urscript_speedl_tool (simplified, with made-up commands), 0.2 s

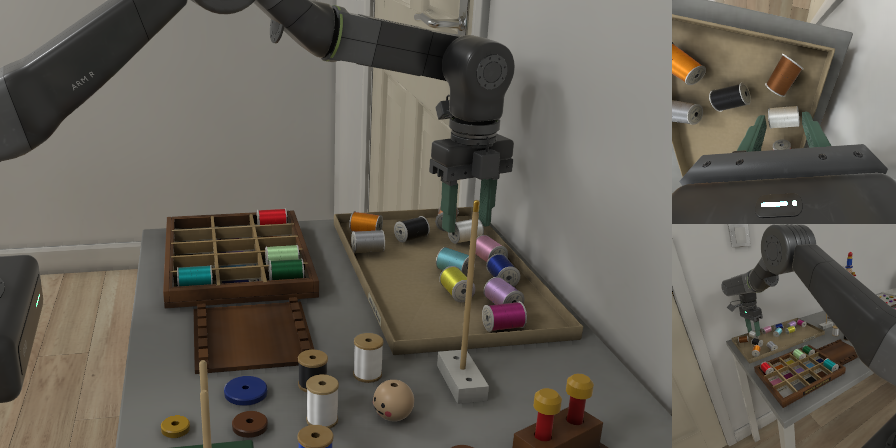R 197 433 1085, 0 100 0, 91 0 42, 51. Base. Camera 471, 0 38 93, 100 -1 0

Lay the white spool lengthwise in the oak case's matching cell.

speedl(in_tool([0.002, -0.001, 0.001, 0.00, 0.00, 0.02]), a=5)
rq_move(164)
set_base([0.000, 0.000, 0.00])
